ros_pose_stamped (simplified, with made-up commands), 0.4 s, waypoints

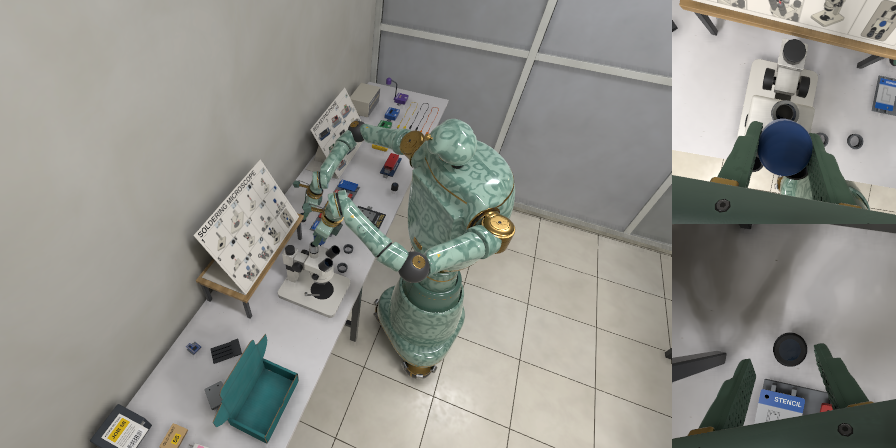R 483 -411 81, 34 -15 -93, -41 -91 0, 56. L 556 -36 348, 23 -26 -94, -75 -66 0, 40. Base. Camera 880 819 1443, -27 -61 -75, -92 40 1
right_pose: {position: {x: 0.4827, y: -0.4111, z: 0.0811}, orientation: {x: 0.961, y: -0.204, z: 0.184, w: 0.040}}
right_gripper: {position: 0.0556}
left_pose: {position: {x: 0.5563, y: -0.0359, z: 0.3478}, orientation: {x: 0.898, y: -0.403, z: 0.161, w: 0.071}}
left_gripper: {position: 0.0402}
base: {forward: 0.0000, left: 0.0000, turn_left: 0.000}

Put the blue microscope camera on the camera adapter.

right_pose: {position: {x: 0.4827, y: -0.4111, z: 0.0810}, orientation: {x: 0.961, y: -0.204, z: 0.184, w: 0.040}}
left_pose: {position: {x: 0.5582, y: -0.0397, z: 0.3460}, orientation: {x: 0.898, y: -0.404, z: 0.162, w: 0.071}}
left_gripper: {position: 0.0304}
